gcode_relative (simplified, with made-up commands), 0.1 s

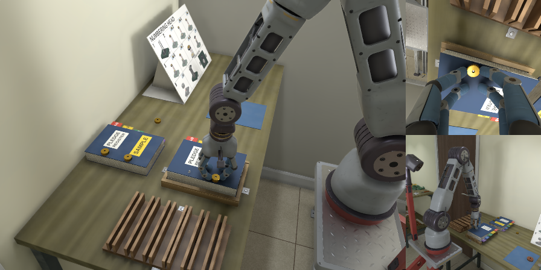R 650 7 80, 3 -7 -100, 96 29 1, 21, tips 18 -18 147, 18 19 147, -18 16 147, -18 -16 146. Base. Camera 548 630 747, 18 -74 -65, -96 -27 5

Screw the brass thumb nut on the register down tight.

G91 G1 X0.0 Y0.0 Z0.0 A0.0 B0.0 C-0.8 S5.0
M100 (thumb) 0.0 10.0 -4.7
M100 (index) 0.0 -14.6 -6.5
M100 (middle) 0.0 -11.9 -6.5
M100 (ring) 0.0 11.3 -6.5
